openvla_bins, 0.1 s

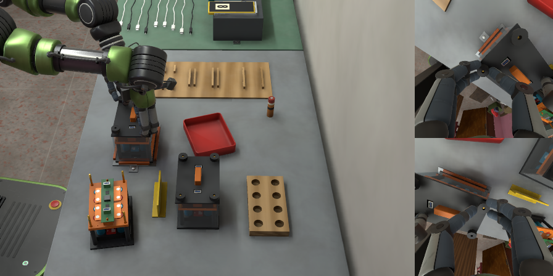R -153 -27 1315, 1 73 68, 43 61 -66, 16, tips 0 -21 144, 12 13 146, -12 13 146. L -224 -107 1405, 0 72 69, 58 56 -59, 13, tips 0 16 145, 12 -13 146, -12 -14 146. Base. Camera 1004, 0 -73 -69

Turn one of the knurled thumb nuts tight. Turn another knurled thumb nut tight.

128 128 128 128 160 158 0 128 130 127 128 126 127 128 126 127 128 128 128 129 159 157 0 128 126 127 128 130 127 128 130 127 128 128 128
